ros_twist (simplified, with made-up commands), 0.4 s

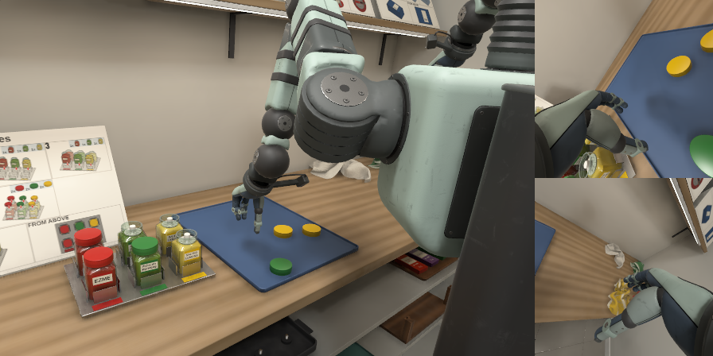R 462 -104 396, 0 0 -100, 100 0 0, 81, tips 13 -10 103, 18 89 104, 3 90 105, -11 90 102. L 358 315 99, -1 -1 -100, -88 -48 2, 62, tips 13 -2 104, 20 -76 105, 6 -76 105, -8 -34 55. Base. Camera -428 333 485, 94 -6 -33, -4 -100 7

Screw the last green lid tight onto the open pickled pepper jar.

right_twist: {linear: {x: -0.001, y: -0.003, z: 0.000}, angular: {x: 0.00, y: 0.00, z: 0.00}}
right_gripper: {position: 0.081}
right_thumb: {thumb_x: 0.000, thumb_y: 0.000, thumb_z: 0.000}
right_index: {index_x: 0.000, index_y: 0.000, index_z: 0.000}
right_middle: {middle_x: 0.000, middle_y: 0.000, middle_z: 0.000}
right_ring: {ring_x: 0.000, ring_y: 0.000, ring_z: 0.000}
left_twist: {linear: {x: -0.037, y: -0.073, z: -0.032}, angular: {x: 0.02, y: 0.01, z: 0.90}}
left_gripper: {position: 0.062}
left_thumb: {thumb_x: 0.000, thumb_y: 0.000, thumb_z: 0.000}
left_index: {index_x: 0.000, index_y: 0.000, index_z: 0.000}
left_middle: {middle_x: 0.000, middle_y: 0.000, middle_z: 0.000}
left_ring: {ring_x: 0.000, ring_y: 0.000, ring_z: 0.000}
cmd_vel: {linear: {x: 0.000, y: 0.000}, angular: {z: 0.000}}
